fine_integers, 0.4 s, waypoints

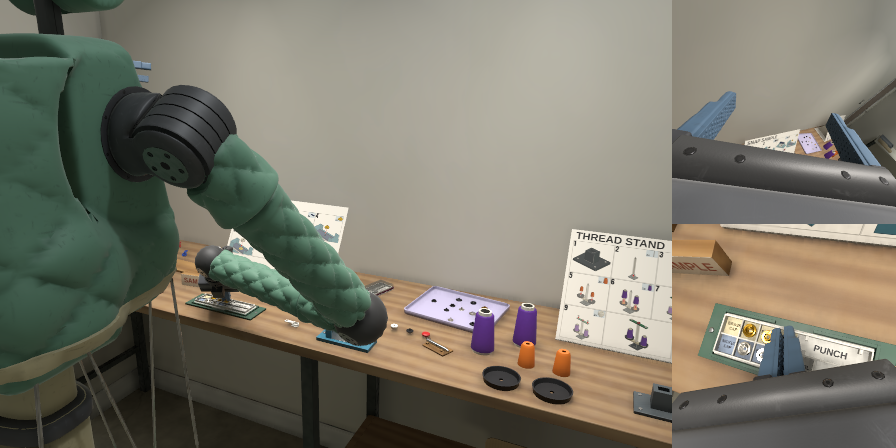R 622 111 31, 58 24 -78, 38 -92 0, 3. L 759 458 678, 71 -69 -12, -63 -71 33, 110. Base. Camera -615 -808 711, 87 39 -29, 41 -91 -1
62163,11065,3058,-27867,-5560,-9865,299,75876,45756,67820,19007,-4164,14618,11000,0,0,0

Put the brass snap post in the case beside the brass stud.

62209,10932,3222,-27924,-5513,-9882,1999,75893,45740,67829,19008,-4182,14626,11000,0,1,-3
